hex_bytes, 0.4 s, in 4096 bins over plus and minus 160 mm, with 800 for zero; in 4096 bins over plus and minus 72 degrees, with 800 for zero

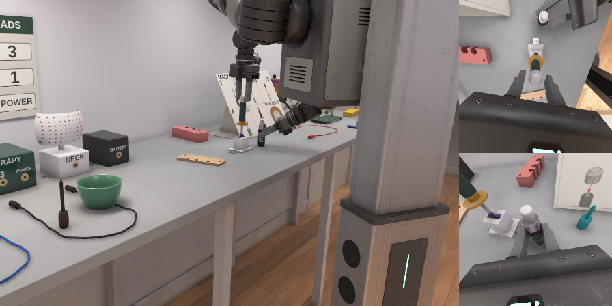R 143 353 1637, -83 52 19, 22 0 97, 29. L 58 201 1560, 0 100 0, 65 0 -76, 40. Base. Camera 403, 1 26 97, 100 -4 0

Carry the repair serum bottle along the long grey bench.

800800800800800800FF68048018078027FE30DA3F800800800
